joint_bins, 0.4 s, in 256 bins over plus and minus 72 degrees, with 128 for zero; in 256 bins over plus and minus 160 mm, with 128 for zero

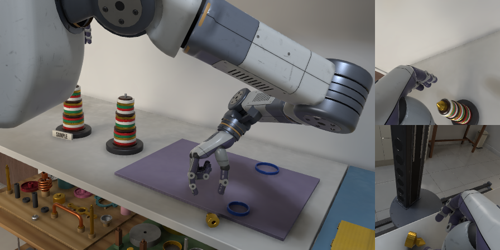R joints 22 67 -46 98 104 -91 -81, 299 -347 72, -38 -13 -92, -32 95 0, 28, tips 15 17 124, 15 77 125, 6 44 75, -10 40 66, -22 39 60. L joints 83 31 -72 94 53 -86 58, 640 109 338, 0 0 -100, -100 0 0, 96, tips 15 12 123, 21 -106 124, 4 -106 125, -13 -107 122, -28 -104 102. Torso joints 802. Base. Camera -427 -375 468, 94 11 -32, 14 -99 7

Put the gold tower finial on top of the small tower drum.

127 129 127 129 126 125 123 77 128 128 128 128 128 128 128 128 128 128 128 128 128 128 128 128 128 128 128 128 128 128 255 128 128 128 128 128 128 128 128 128 128 128 128 128 128 128 128 128 128 128
